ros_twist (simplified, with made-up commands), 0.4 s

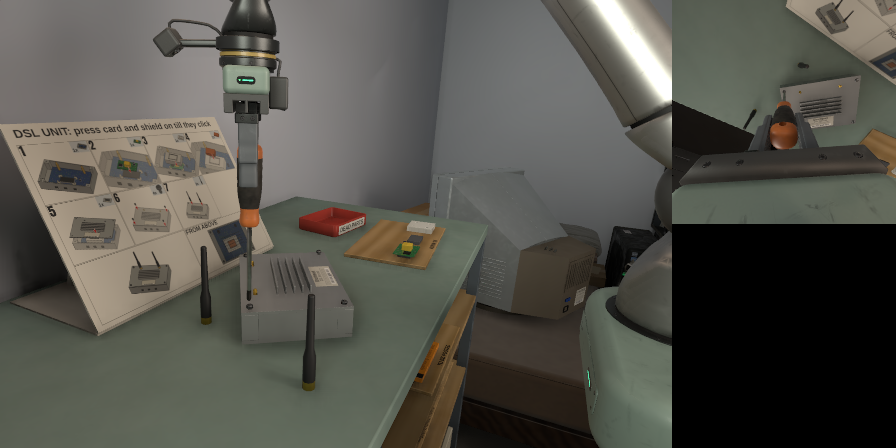R 547 204 225, 0 0 -100, 55 -84 0, 31. Base. Camera 228 651 322, 39 -88 -28, -91 -42 4

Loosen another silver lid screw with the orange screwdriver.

twist: {linear: {x: 0.002, y: 0.003, z: -0.003}, angular: {x: 0.00, y: 0.01, z: -2.25}}
gripper: {position: 0.022}
cmd_vel: {linear: {x: 0.000, y: 0.000}, angular: {z: 0.000}}
